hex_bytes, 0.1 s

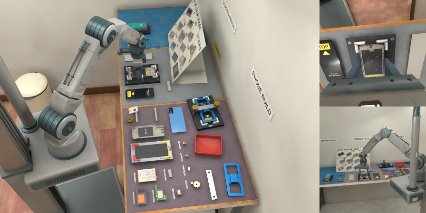R -112 1209 1198, 0 100 0, -11 -1 99, 68. Base. Camera 1238, 0 78 62, 100 0 0

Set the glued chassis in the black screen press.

8008008008008008003E0800800800
